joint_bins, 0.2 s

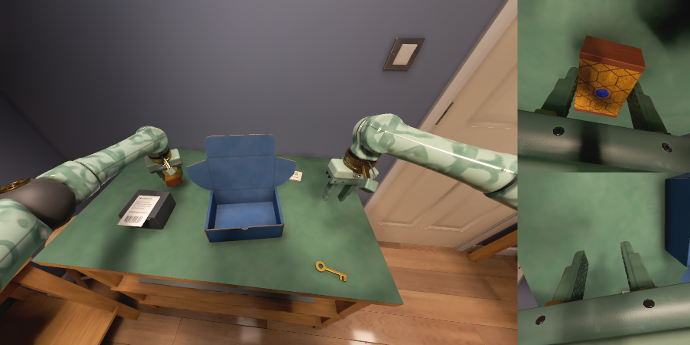R joints 87 52 -79 105 121 -105 82, 487 -230 147, 0 15 -99, -5 99 15, 40. L joints 82 29 -78 46 90 -83 67, 686 340 57, 26 10 -96, -42 91 -1, 55. Torso joints 299. Base. Camera 165 -2 541, 74 -2 -68, -2 -100 0

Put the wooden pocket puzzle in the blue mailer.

127 128 128 128 128 128 128 92 139 134 129 141 138 110 138 117 129 128 128 128
